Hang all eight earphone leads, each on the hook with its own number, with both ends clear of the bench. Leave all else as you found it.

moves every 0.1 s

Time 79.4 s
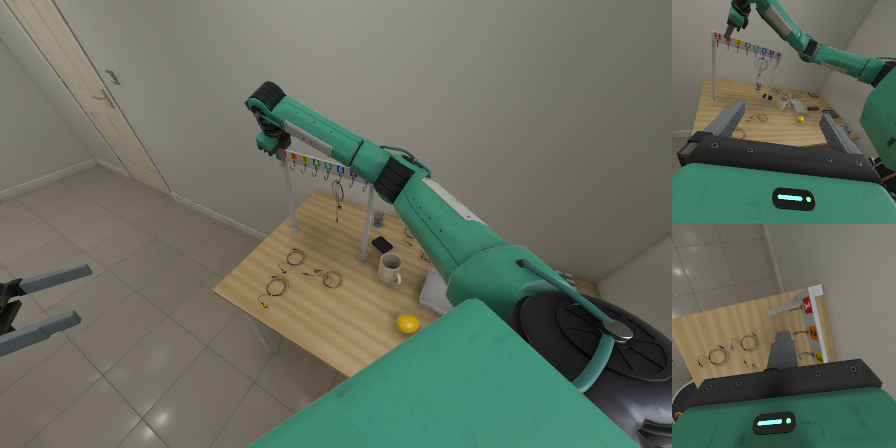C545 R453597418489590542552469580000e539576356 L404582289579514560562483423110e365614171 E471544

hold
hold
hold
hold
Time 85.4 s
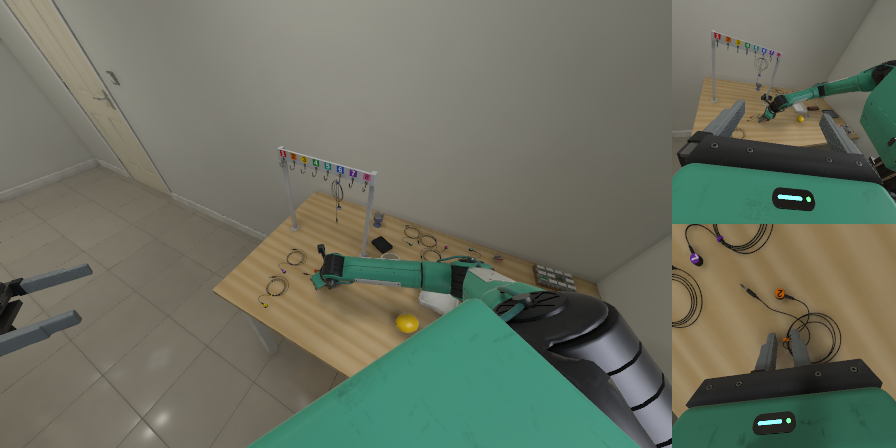C545 R488699363478592532583501556021e588630325 L403583289579514560562483423110e364615172 E471544

R501504500
hold
R501504500500501499479
hold
hold
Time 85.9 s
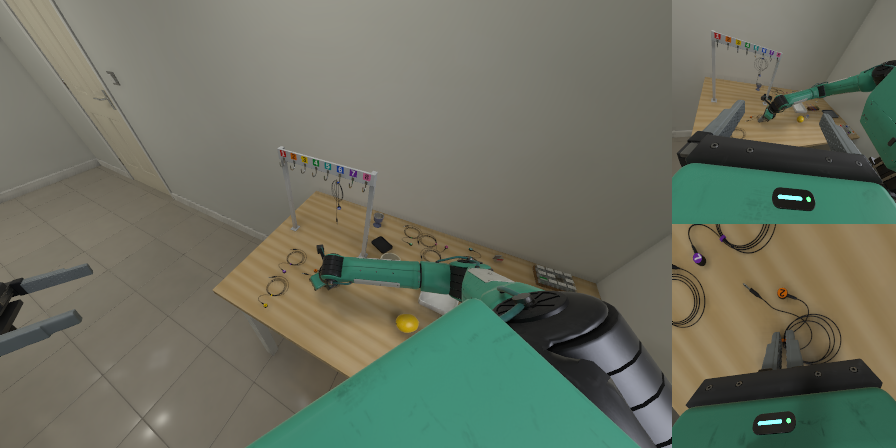C545 R487699363478592532583501556001e588631325 L403583289579514560562483423110e365615172 E471544

R505503502
hold
hold
hold
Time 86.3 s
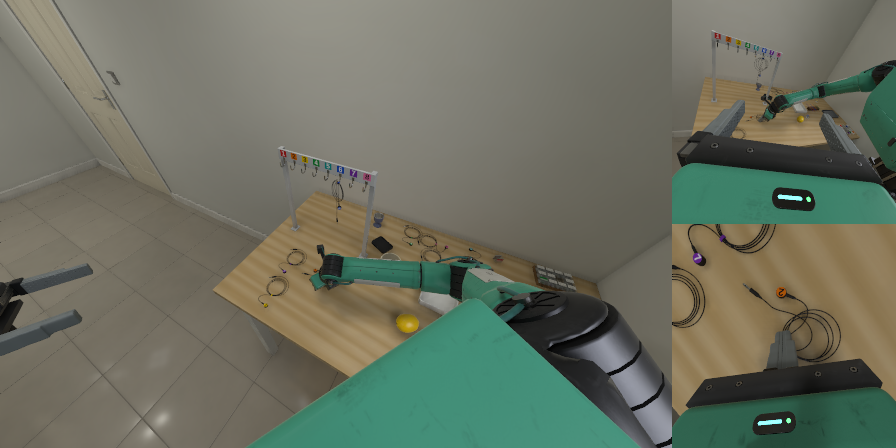C545 R488699363478592532583501556000e588630325 L403583289579514560562483423110e365615172 E471544

R504503502
hold
hold
R503494501
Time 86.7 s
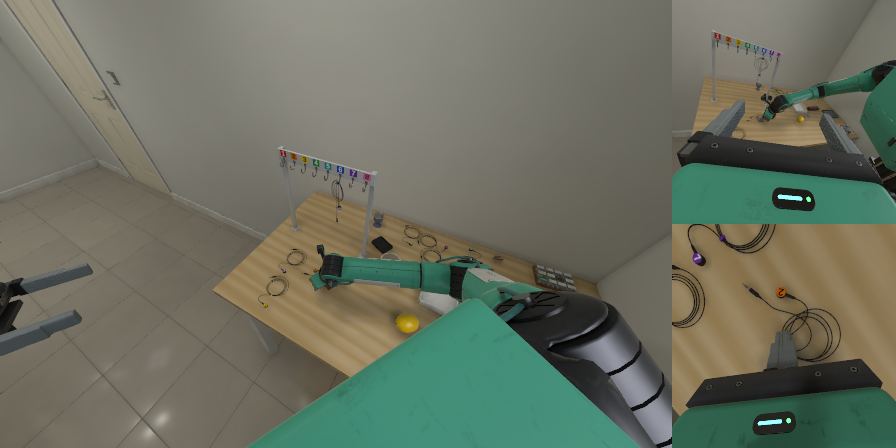C545 R488699363478592532583500556000e588631325 L403583289579514560562483423110e365615172 E471544

R504487502
R503477501
R502468499501499500500
R501460498501498499500
